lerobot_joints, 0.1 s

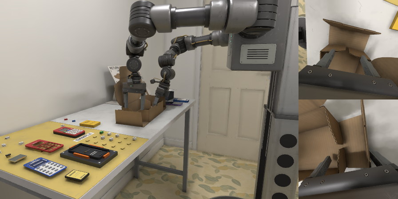R joints 85 20 -116 104 -56 -27 -9, 514 -121 29, 29 10 -95, 0 -99 -11, 110. L joints 92 12 -113 81 -67 4 66, 563 123 78, 2 0 -100, 100 -6 2, 79. Torso joints 783. Base. Camera 185 1013 308, 31 -93 -20, -95 -32 0
{"right_j1.pos": 85.2, "right_j2.pos": 19.9, "right_j3.pos": -115.5, "right_j4.pos": 104.4, "right_j5.pos": -55.8, "right_j6.pos": -26.5, "right_j7.pos": -9.2, "right_grip.pos": 100, "left_j1.pos": 91.6, "left_j2.pos": 12.0, "left_j3.pos": -113.0, "left_j4.pos": 81.4, "left_j5.pos": -67.4, "left_j6.pos": 4.0, "left_j7.pos": 66.4, "left_grip.pos": 72, "t1.pos": 783.3, "forward.pos": 0.0, "left.pos": 0.0, "turn_left.pos": 0.0}

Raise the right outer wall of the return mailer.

{"right_j1.pos": 84.6, "right_j2.pos": 26.3, "right_j3.pos": -112.0, "right_j4.pos": 107.2, "right_j5.pos": -49.9, "right_j6.pos": -26.3, "right_j7.pos": -8.1, "right_grip.pos": 100, "left_j1.pos": 90.4, "left_j2.pos": 11.5, "left_j3.pos": -113.7, "left_j4.pos": 79.4, "left_j5.pos": -66.8, "left_j6.pos": 4.6, "left_j7.pos": 65.1, "left_grip.pos": 73, "t1.pos": 782.5, "forward.pos": 0.2, "left.pos": 0.0, "turn_left.pos": 0.0}
